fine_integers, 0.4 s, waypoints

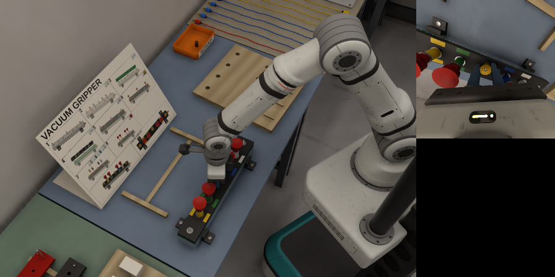R 292 419 81, 0 0 -100, 83 -56 0, 24. Base. Camera -238 788 1177, 49 -32 -81, -54 -84 0
29218,41895,8090,27704,14763,13,2400,0,0,0

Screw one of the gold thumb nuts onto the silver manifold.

29228,41892,7978,31431,928,94,0,-2,2,2
